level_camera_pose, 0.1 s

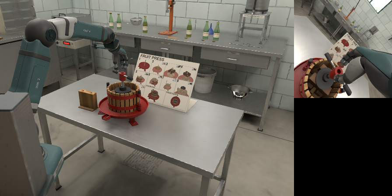R -139 438 1252, 5 100 4, 45 -5 89, 45, tips 15 17 124, 22 77 125, 4 77 126. Base. Camera 716, 0 44 90, 100 -1 0
R465610563505600504545495589045t500500500i500500500m500500500 B500500500

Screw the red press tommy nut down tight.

R461607563507598518547481586045t500499500i500501500
